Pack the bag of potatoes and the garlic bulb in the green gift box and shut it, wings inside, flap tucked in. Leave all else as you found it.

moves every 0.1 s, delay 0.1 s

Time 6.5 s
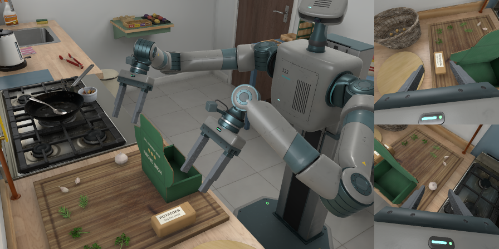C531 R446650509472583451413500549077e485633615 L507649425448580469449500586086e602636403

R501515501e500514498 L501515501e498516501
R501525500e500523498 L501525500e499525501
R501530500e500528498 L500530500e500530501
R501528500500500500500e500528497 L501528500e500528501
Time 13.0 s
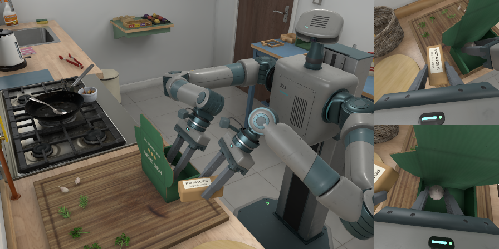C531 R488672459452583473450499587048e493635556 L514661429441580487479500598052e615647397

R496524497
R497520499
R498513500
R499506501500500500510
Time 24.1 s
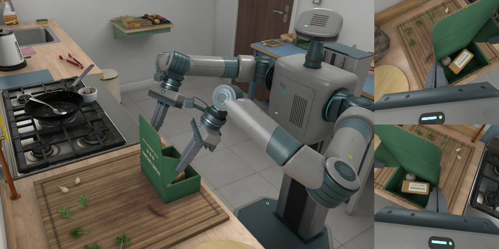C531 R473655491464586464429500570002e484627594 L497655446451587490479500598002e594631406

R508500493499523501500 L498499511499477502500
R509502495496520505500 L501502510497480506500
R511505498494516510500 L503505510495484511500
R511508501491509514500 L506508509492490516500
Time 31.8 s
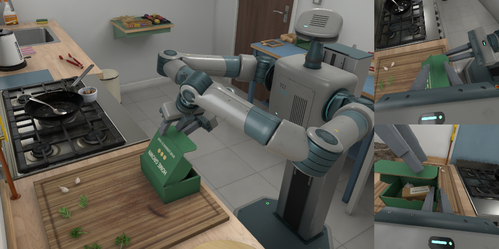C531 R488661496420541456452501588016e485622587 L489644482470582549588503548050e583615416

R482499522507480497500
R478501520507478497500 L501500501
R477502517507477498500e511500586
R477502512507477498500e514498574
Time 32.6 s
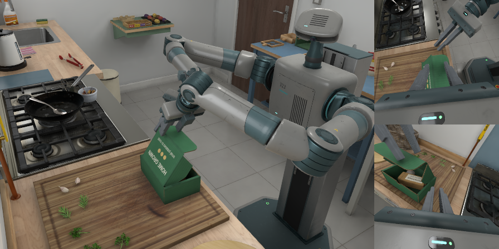C531 R476662506451555432416493554016e490619634 L489644482470582549587503548050e583615416

R475504484506478498500
R475504483506478498500
R476505482506479498500
R476505480507479498500
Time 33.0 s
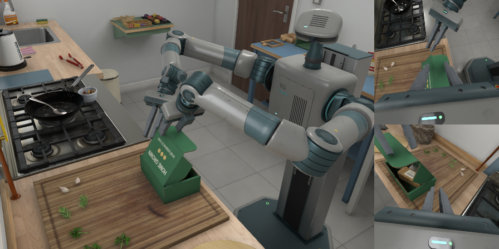C531 R467664502472562427405493530016e491615636 L489644482470582549587503548050e583615416

R479507477507478498500
R481509473507478498500
R484510470507477498500
R486511466507477498500
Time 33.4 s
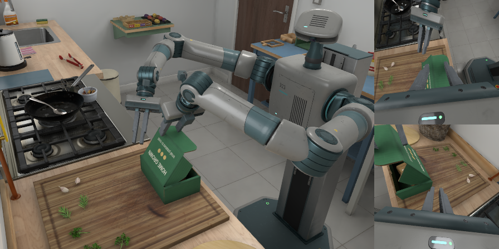C531 R457667493495570428400495501016e487618620 L489644482470582549587503548050e583615416

R491511464507477498500
R497512462506478498500
R509511461506478498500
R521511460506479498500
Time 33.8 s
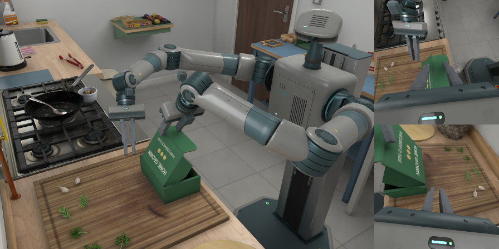C531 R454671482514575435403498477016e484623602 L489644482470582549587503548050e583615416

R528509464506482499500
R529507471505486500500
R526505481503492500500
R522502488e503499484
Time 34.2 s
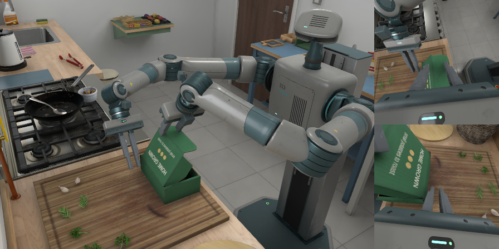C531 R461675469530578445411503455016e486626579 L489644482470582549587503548050e583615416

R515500495500499500500e501498494
R509499498 L501499501
R504499500
hold
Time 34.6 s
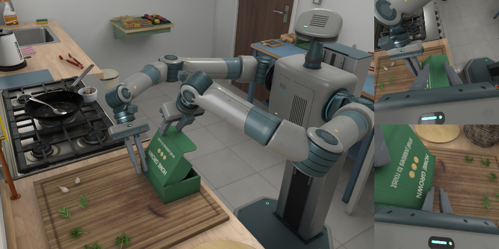C531 R467675466532579447412504452016e487625577 L489644482470582549587503548050e584615416

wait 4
R502498500
hold
hold
L500505500501500498500
L498511499502500496500
R501499501 L496516498503500494500
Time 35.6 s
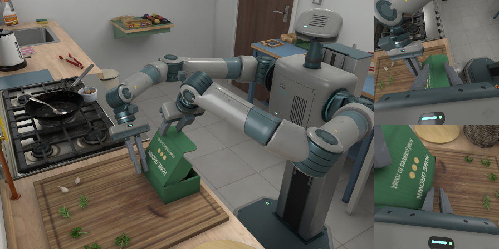C531 R467675466532579447412503452015e486625577 L489644482471582550588502548050e583615416

L494517497504500492500
L493517496504500492500
L493516496505500491500
L496515498504500492500
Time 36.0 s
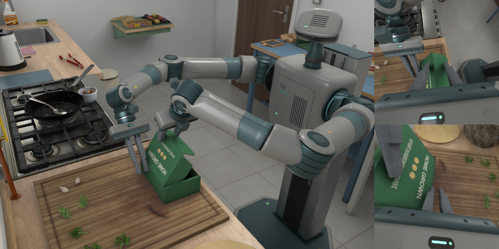C531 R467675466532579447412503452016e487625577 L487650481479582554587491548050e578619420

L499515499503500494500
L503517501499500502500
L506518503495500509500
L508518504491499514500
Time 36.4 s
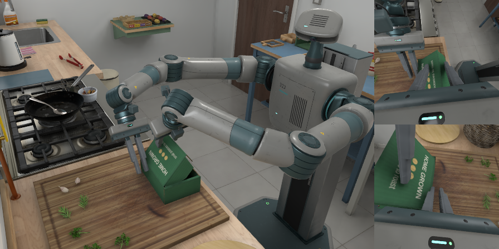C531 R467675466532579447412503452016e487625577 L486654480482581556587486547051e579622419

L509516504490499516500
L508515504491500515500
L507514504492501513500
L506513503493501511500
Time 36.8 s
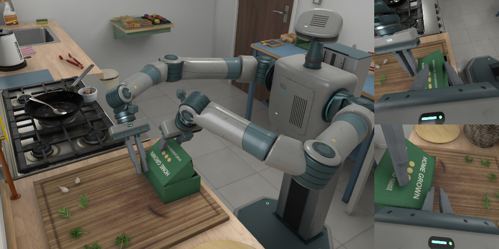C531 R467675466532579447412503452015e487625577 L488659482468582548587506549051e585623413

L506512503494500509500
L506511503496500507500
L506511503498500504506
L507510503501501497500
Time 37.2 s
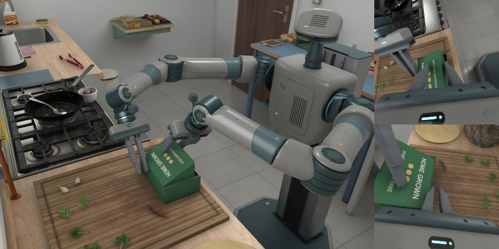C531 R467675466532579447412503452016e487625577 L490663483457580542585521548052e590625409

L507508504505500490508
L508508504507500486500
L508508505507500486500
L507508505507501488500
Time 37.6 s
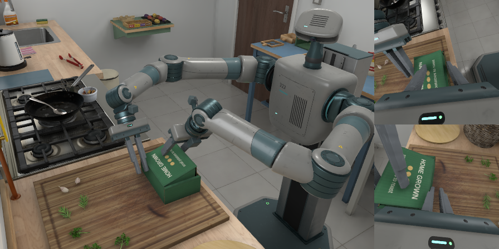C531 R467675466532579447412504452016e487625577 L492666483463581545587512548066e589626410

L505508503506500490500
L503507502505500491500
L501505501504500493500e492502506
Le493502505
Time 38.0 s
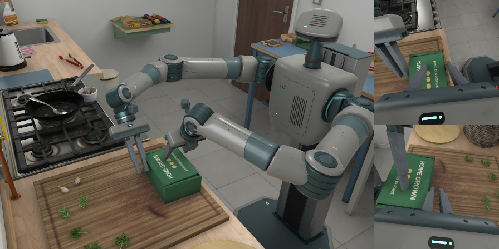C531 R467675466532579447412504452016e486625577 L493668484473582551588498548066e586629412

L502502501501500497500
hold
hold
hold
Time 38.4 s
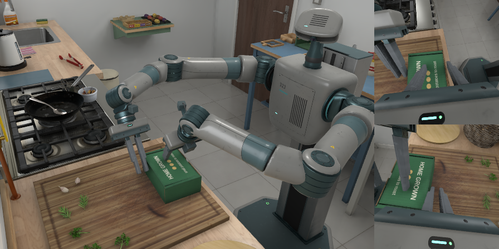C531 R467675466532579447412504452016e486625577 L493669484477582553587494548066e585628413

R494493503 L502491501
R487487507 L502480501
R480478514 L505469497500498500500
R479471522 L510464490500495501500
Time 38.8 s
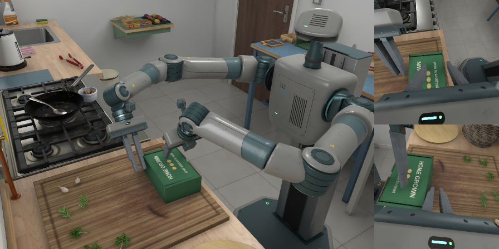C531 R463672468532579447412504452016e487623576 L493664484477582553587493549066e585626413

R478465532500501501500 L521465478499490501500
R480462539500503501500 L530467468499485502500
R486465544501509501500 L537470461499482503500
R494468545501515501500 L539471458499480503500e557483472
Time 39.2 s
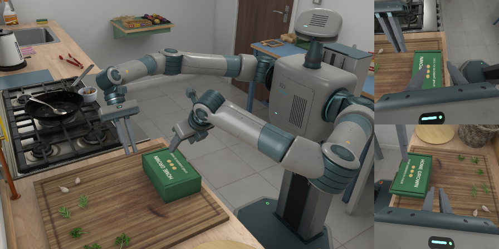C531 R456660480529579446410503456016e486618585 L502653474467582547579496562066e597619405

R502475543501519502500 L539472458499481503500e557483476
R506480540501521502540 L536473461498482502500
R509484538501521502540 L529478468499485502500
R510486535501521501540e509479551 L522484476499489501500
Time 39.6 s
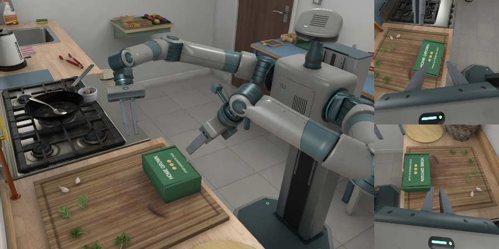C531 R456653492516580442403501475033e486612603 L513644462456581539565499576066e613615399

R509488531501519501522 L512491486
R508490525501515501500
R505493516501509500500
R503497508500504500500
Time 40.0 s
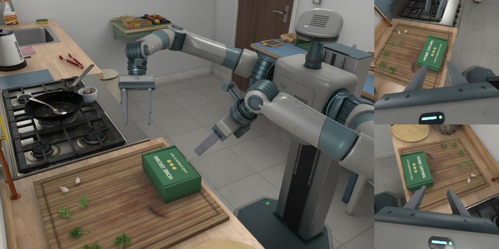C531 R459650502502581441400500497070e489605620 L517641457453581535559500580066e621613396

L501500501
hold
hold
hold
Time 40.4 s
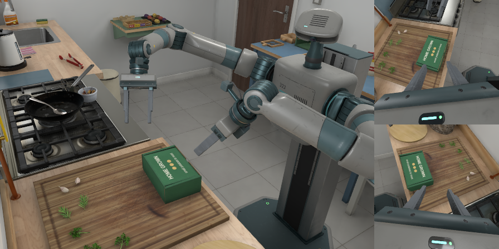C531 R459649504501581441400500499070e490605622 L517642457453581535559500580066e620613396

hold
hold
hold
hold
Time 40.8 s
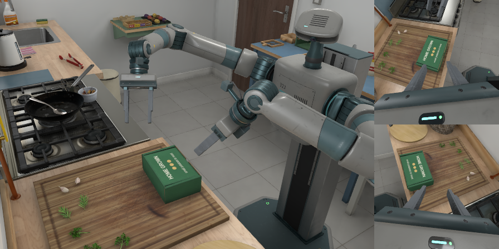C531 R460649504501581441400500499070e490605622 L517642457453581535560500580066e621613396

hold
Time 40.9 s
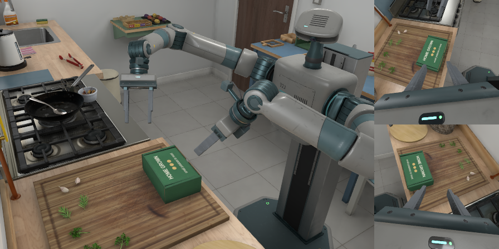C531 R460649504501581441400500499070e490605622 L517642457453581535560500580066e621613396

hold
hold
hold
hold
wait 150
done
